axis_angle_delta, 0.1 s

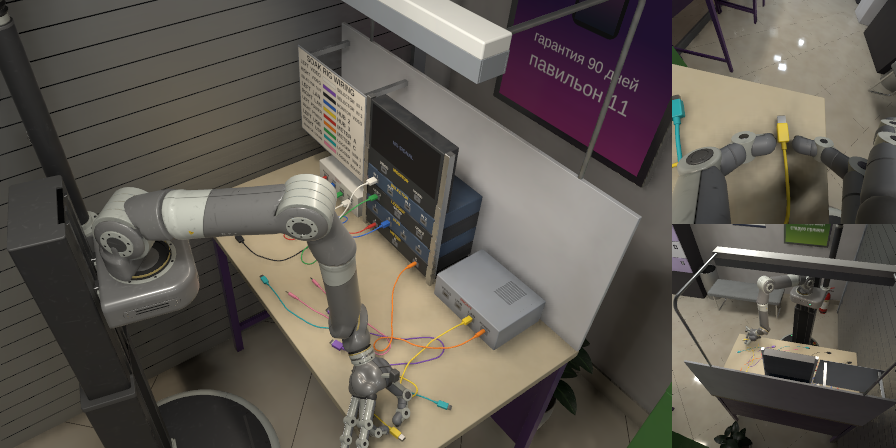R 510 -381 13, 14 -70 -70, -94 -32 14, 18, tips 0 -22 158, 30 122 159, 0 20 160, -30 125 157. Camera 146 -994 1338, 25 68 -69, 94 -35 0

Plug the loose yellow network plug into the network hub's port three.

position: 0.0 0.0 -0.5; rotation: 0.07 -0.35 0.93 0.1; gripper: 1.8; thumb: 0.0 0.0 0.0; index: 0.0 0.3 -0.3; middle: 0.0 0.0 0.0; ring: 0.0 0.0 0.0
